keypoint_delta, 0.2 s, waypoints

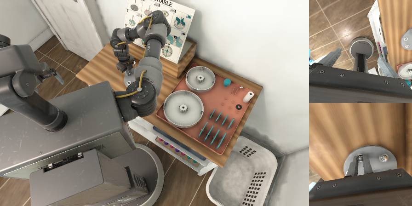R -227 970 717, 0 100 0, 67 0 74, 15. L -531 691 455, 0 100 0, 94 0 35, 110. Base. Camera 1003, -5 89 45, 100 6 0

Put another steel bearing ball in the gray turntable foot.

R500501501509500510489500488 L500500500 B500500500
